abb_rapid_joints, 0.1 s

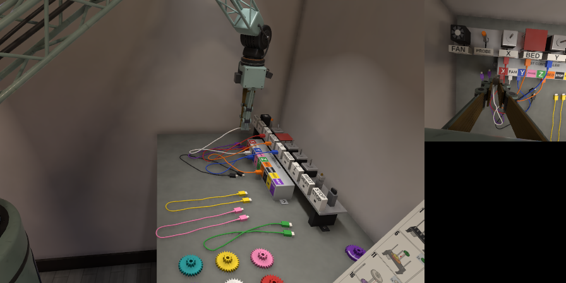R joints 8 50 77 -1 53 42, 946 -129 130, -1 -1 -100, -75 -66 2, 15. Torso joints 166. Base. Camera -18 -588 573, 75 48 -45, 56 -82 8
MoveAbsJ [7.7,49.9,77.5,-1.0,53.0,41.8], vmax, fine, tool0;
g_MoveTo 14.6;
Set_torso [166.3];
Set_base [0.0,0.0,0.0];

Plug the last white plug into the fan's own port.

MoveAbsJ [6.0,53.9,69.4,-0.6,56.0,40.6], vmax, fine, tool0;
g_MoveTo 0.0;
